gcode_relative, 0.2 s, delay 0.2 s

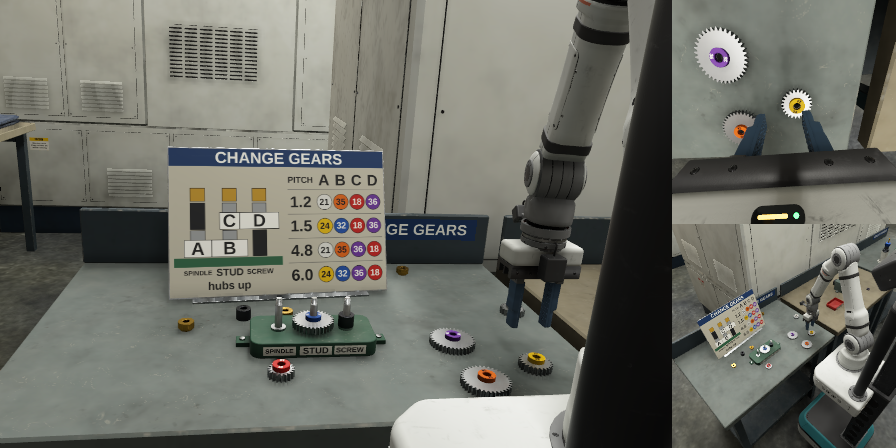R 420 -75 943, 0 1 -100, 3 -100 -1, 44. Base. Camera -316 355 1306, 95 -16 -28, -15 -99 6

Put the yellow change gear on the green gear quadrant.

G91 G1 X-0.2 Y-0.9 Z-2.2
